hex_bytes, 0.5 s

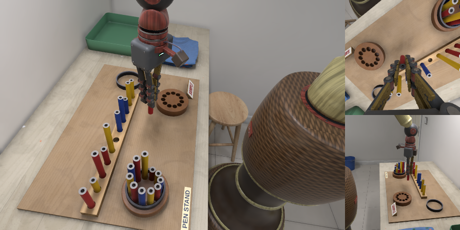R -20 402 412, 0 100 -1, -60 0 -80, 14. Camera 553, 8 75 65, 99 -10 0

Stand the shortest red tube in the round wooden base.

7C241293D80B7F32D5ECA
